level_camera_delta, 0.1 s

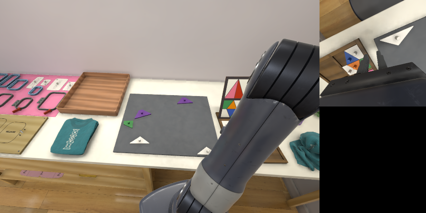R 323 629 336, 1 100 0, -99 1 16, 25. Base. Camera 690, 0 73 69, 100 0 0

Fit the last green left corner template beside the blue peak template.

R451501517500482500500 B500500500
